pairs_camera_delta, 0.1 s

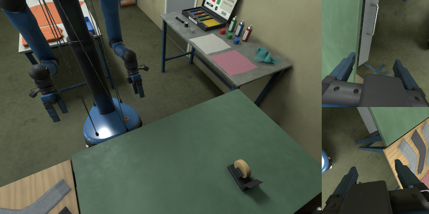R -512 41 855, 20 90 40, 13 38 -92, 92. L -132 -82 1022, 20 90 39, -41 -28 87, 94. Base. Camera 1007, 2 -63 -78

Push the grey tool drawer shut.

done
